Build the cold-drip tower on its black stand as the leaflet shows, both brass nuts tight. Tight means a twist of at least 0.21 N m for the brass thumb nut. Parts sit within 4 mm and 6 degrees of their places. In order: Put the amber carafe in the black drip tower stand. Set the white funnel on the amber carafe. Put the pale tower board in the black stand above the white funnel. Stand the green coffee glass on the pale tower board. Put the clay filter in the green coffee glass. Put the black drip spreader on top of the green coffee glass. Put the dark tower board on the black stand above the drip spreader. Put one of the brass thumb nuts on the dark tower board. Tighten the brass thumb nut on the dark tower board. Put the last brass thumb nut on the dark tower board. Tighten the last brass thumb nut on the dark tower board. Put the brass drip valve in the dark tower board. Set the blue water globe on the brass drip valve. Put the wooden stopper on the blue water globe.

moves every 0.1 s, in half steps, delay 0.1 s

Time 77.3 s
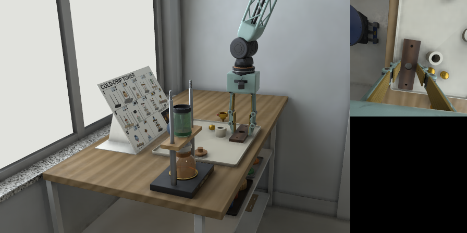C518 R569628601500600500409500541057e613440565

R500450500
R502454499
R500472500
R500490500
R498500501499500498500
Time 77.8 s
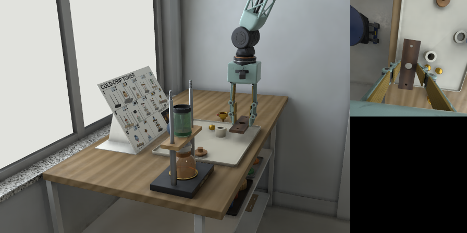C518 R569619601499600500409499541057e616433563

R500500500
hold
hold
hold
R496482490
R490464480
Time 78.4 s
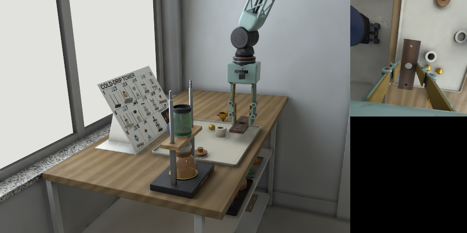C518 R569619601500600500409500541057e616432562

R482444459
R474436443
R467430431
R466426427
R464430423
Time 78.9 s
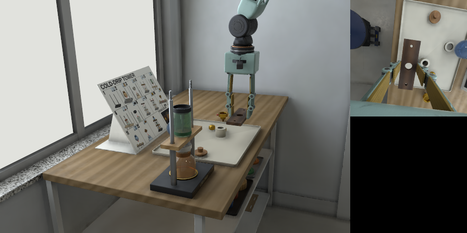C518 R563604588499600501409499541057e615419548

R463430422
R463432422
R463432422
R463432422
R463432422
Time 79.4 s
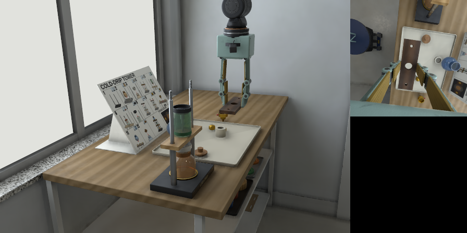C518 R554586568499600501409499541057e616406531

R461432423
R463432422
R463430422
R463432422
R460434421
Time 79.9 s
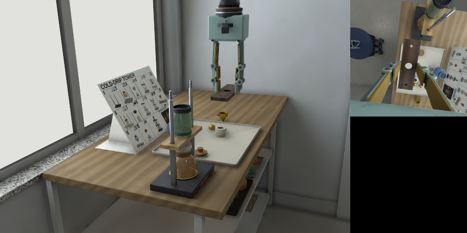C518 R544568548500600501409499541057e618396514

R458436420
R454438423
R450442423
R442448423
R436454424
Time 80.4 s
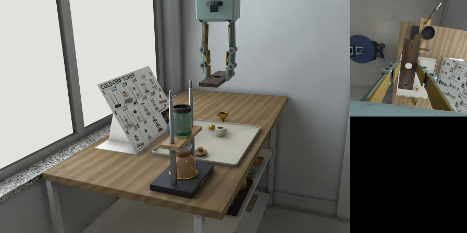C518 R532552528500600501409500541057e618391500

R428466429
R419480435
R415496442
R419510449
R437522464
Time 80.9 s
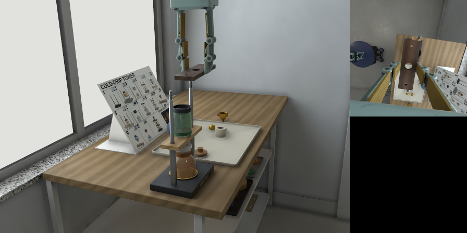C518 R513546511502600501409501541057e608399491

R460528478
R481520493
hold
hold
R501500502
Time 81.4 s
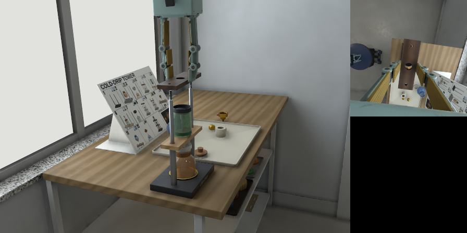C518 R505550507500600500409500541057e604403490

hold
hold
R500510500
R500520500
R500532500
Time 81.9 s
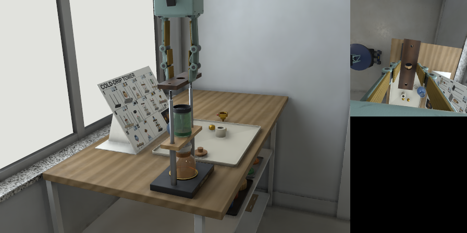C518 R505551507500600500409500541057e604404490

R502534499
R500532500
R500524500
R500512500
hold
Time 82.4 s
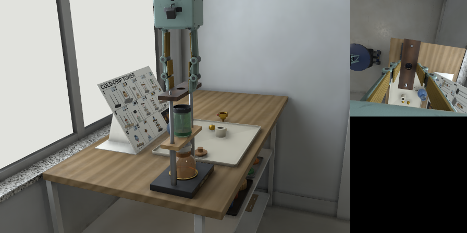C518 R505558507500600500409500541057e601407491

hold
R500502500500500500514
R500502500500500500510
hold
hold
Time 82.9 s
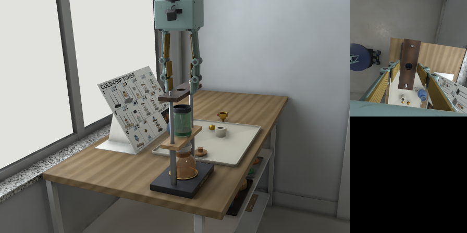C518 R505559507500600500409500541068e601407491

hold
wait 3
R500480500
R501458502
R505434508
R511430521
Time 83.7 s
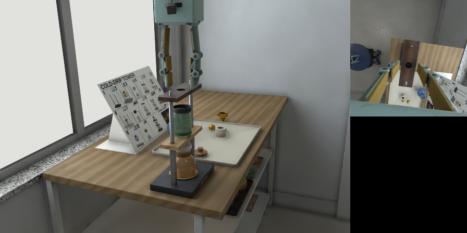C518 R506551507499600500409499541068e604403491

R516446542
R525470560
R531504577
R536526588
R538544592
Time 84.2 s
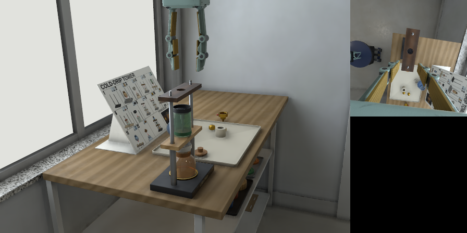C518 R513546523499600500409500541068e610399499

R537552590
R538558587
R536560588
R537562586
R537560585
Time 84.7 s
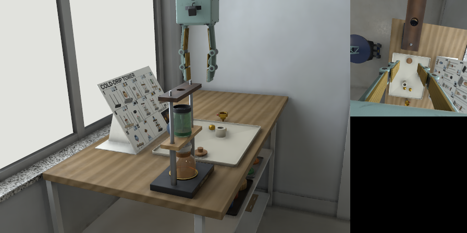C518 R522561546500600499409501541068e610404514

R538558587
R537560585
R537558585
R537560585
R537560585
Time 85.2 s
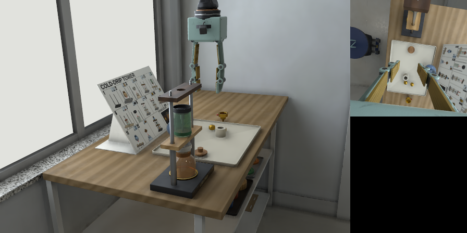C518 R532576569500600499409501541068e609412530

R537560585
R537560585
R537560585503502501500
R536562584
R534564585
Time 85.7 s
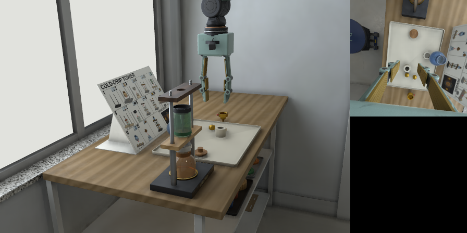C518 R542592591500600498409501542068e610423546

R534570580
R533572576
R528576567
R524578558
R514568538
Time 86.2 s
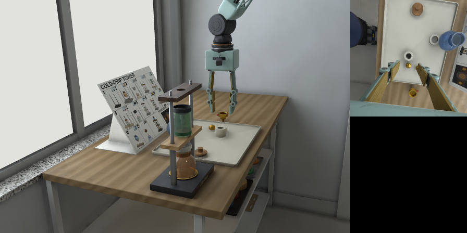C518 R550611609500600498409501542068e611439562

R507550519
R501526506
R500510500
hold
hold
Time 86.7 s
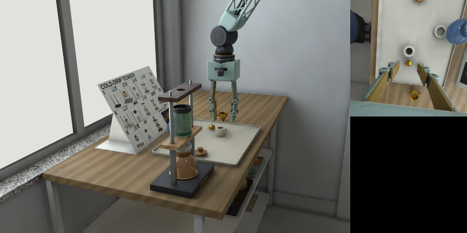C518 R551618612500600499409500542068e610444564

R500514500502500499476
R500528500
R499538498
R500536500
R500532500
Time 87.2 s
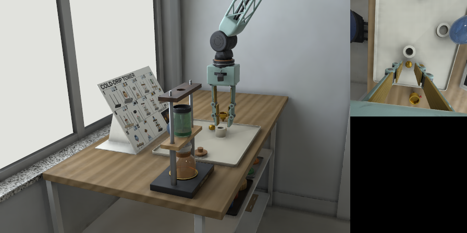C518 R551624612501600500409501542044e609447565

R500528500
R500516500
hold
hold
hold
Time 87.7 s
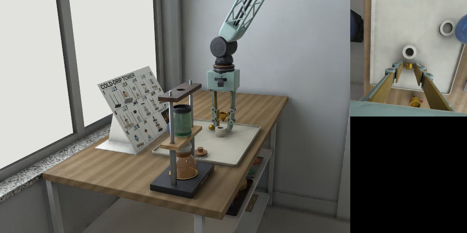C518 R551629612500600500409500542044e607451566

R500500500500500500460
R500500500500500500460
R500500500500500500460
R500500500500500500463
hold
hold
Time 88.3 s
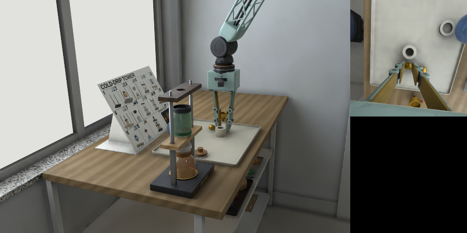C518 R551629612500600500409500542027e607451566

R500488500
R500470500
R500454500
R500450500
R500464500
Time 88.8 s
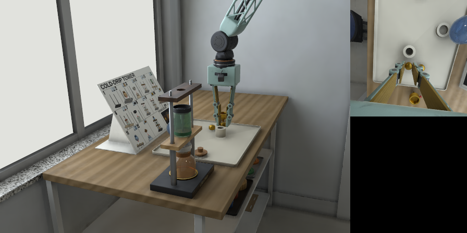C518 R551622612500600501409500542027e609447565

R500480500
hold
hold
hold
R496482490500492500500
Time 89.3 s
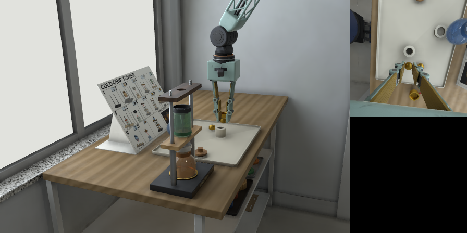C518 R551619612500600500409500542027e610444564

R491462478500484500500
R481440455500474500500
R474430439500468500500
R469426427499462498500
R466424422499460498500
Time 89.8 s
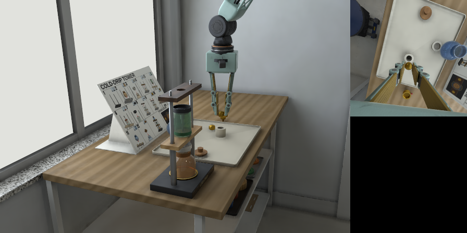C518 R546604600499600501402499519027e610431553

R466428420496460498500
R465428418496460498500
R465428418496460498500
R465430418497462499500
R465430418497462499500
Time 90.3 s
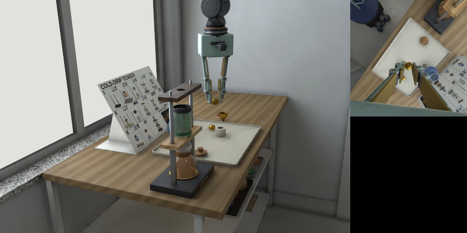C518 R537585579500600501401500483027e609417537

R463430417497460499500
R464428416498460497500
R465428418499460498500
R465428418497460499500
R465430418497460499500
